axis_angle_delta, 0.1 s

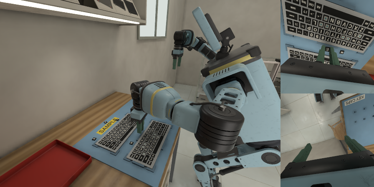R 424 -81 250, 0 0 -100, 0 100 0, 110. L 410 475 46, 0 -1 -100, -13 99 -1, 15. Base. Camera 145 928 462, 47 -79 -40, -86 -51 1

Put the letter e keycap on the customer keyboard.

right position: 0.0 0.0 0.0
left position: -3.2 3.8 -0.6; rotation: 0.25 0.23 -0.94 1.6; gripper: 1.4
base: 0.0 0.0 0.0
